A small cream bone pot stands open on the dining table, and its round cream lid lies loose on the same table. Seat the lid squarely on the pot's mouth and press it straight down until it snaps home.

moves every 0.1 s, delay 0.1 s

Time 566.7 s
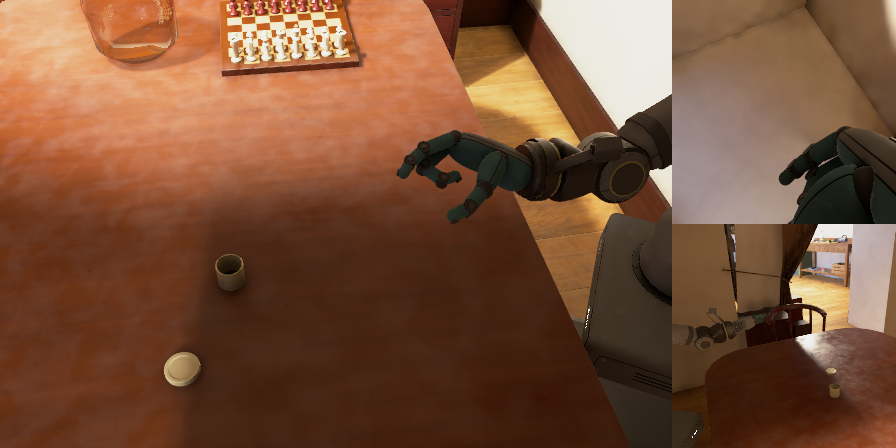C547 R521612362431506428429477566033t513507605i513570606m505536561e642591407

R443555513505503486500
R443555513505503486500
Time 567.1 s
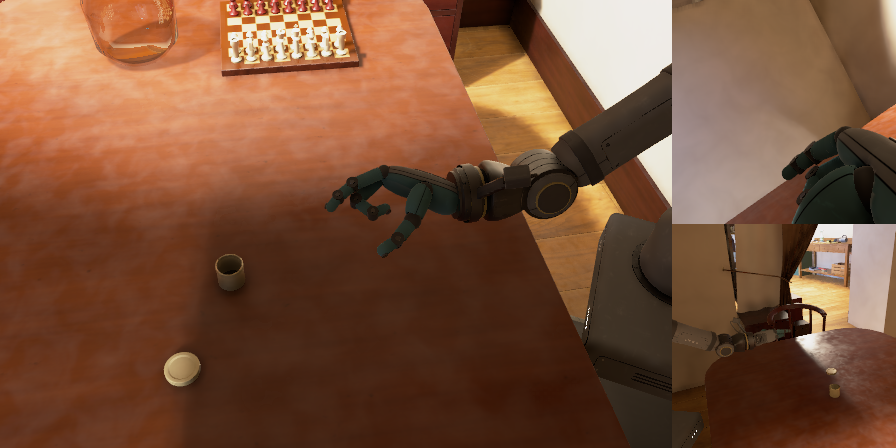C547 R504629366431520431428484567042t513502604i513577605m505536562e625592403

R444554512504503486500
R444554511504503486500
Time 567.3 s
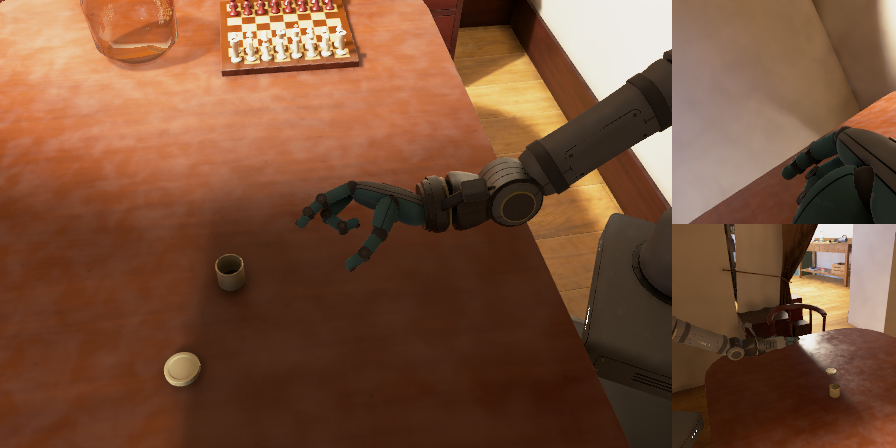C547 R496637368431526432428487568043t513502604i513577605m505536562e616594401

R444555511505503486500
R444555509505503486500
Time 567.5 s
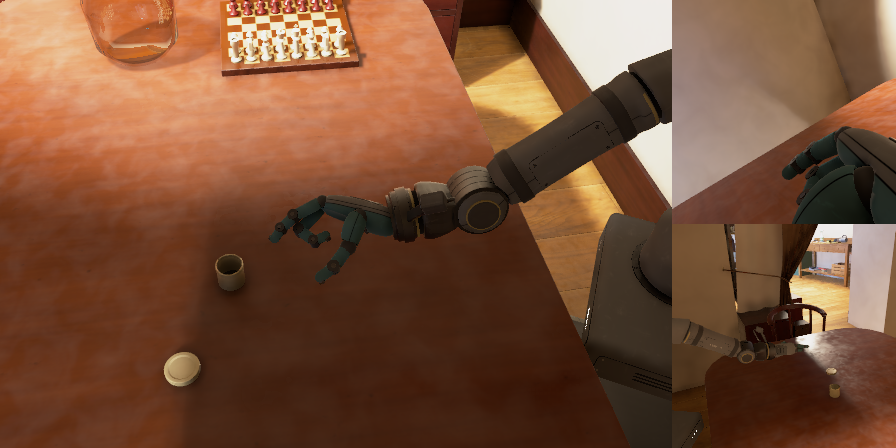C547 R488645369432532434428491569043t513502604i513577605m505536562e608597399

R445555508504503486500
R447555505504503486500
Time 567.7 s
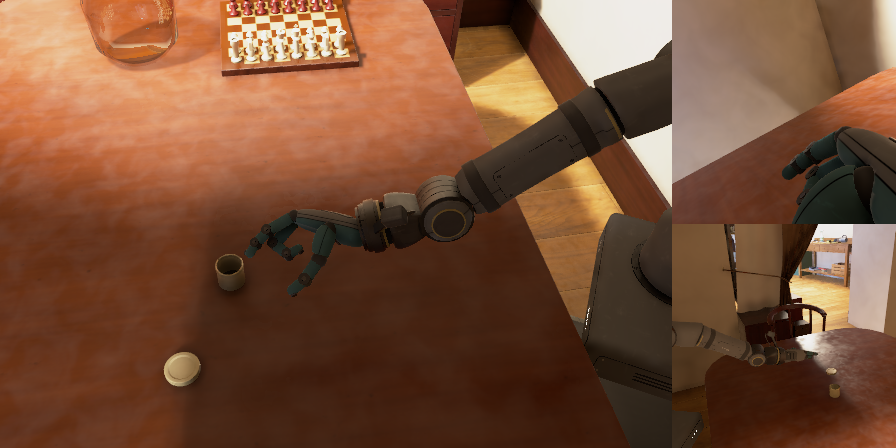C547 R479653371434539436429494570043t513502604i513577605m505536562e600602398

R452552502503502489500
R458547499
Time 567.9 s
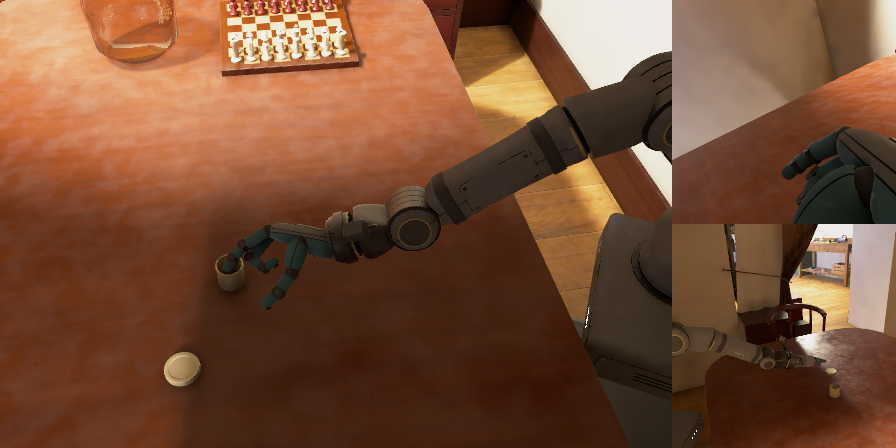C547 R472662372436545437430498571043t513502604i513577605m505536562e592608396

R466539496501501497500
R474531494
